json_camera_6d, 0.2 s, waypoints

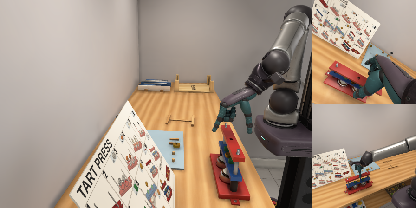R 238 79 741, -3 98 20, -99 -5 9, 64, tips 15 -7 124, 15 101 125, 6 43 75, -10 41 66, -21 39 59. Base. Camera 488, 0 -95 -32
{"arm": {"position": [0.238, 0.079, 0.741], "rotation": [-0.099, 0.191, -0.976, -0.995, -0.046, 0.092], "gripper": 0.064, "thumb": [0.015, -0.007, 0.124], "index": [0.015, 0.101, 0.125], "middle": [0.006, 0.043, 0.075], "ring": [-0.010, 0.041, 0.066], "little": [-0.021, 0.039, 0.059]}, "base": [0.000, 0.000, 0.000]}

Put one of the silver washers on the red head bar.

{"arm": {"position": [0.230, 0.054, 0.743], "rotation": [-0.077, 0.194, -0.978, -0.997, -0.042, 0.071], "gripper": 0.046, "thumb": [0.015, 0.007, 0.119], "index": [0.015, 0.090, 0.125], "middle": [0.006, 0.043, 0.075], "ring": [-0.010, 0.041, 0.066], "little": [-0.022, 0.039, 0.060]}, "base": [0.000, 0.000, 0.000]}
